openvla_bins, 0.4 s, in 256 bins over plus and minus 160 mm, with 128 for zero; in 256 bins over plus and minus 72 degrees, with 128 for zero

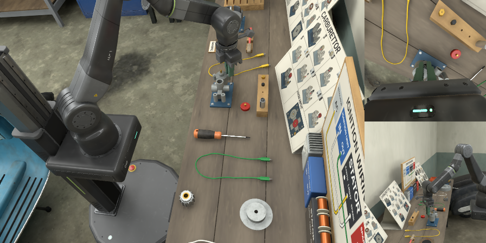R 184 -192 1148, 17 60 78, 43 67 -61, 8. Base. Camera 1732, -18 -60 -78

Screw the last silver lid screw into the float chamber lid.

128 131 126 144 182 199 0 128 128 128
